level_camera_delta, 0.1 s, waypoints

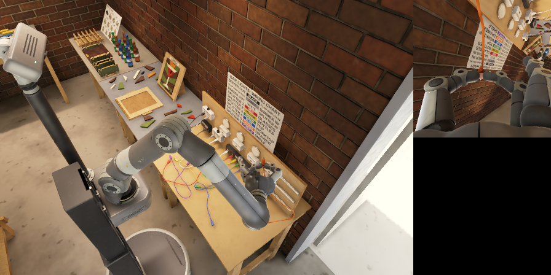R 239 906 666, 27 23 94, -94 28 20, 5, tips 0 -17 159, 30 95 176, 0 11 161, -30 95 176. Base. Camera 2280, 0 74 67, 100 0 0

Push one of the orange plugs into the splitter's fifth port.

R467554505484515518495t500517490i500500500m500475483r500500500 B500500500
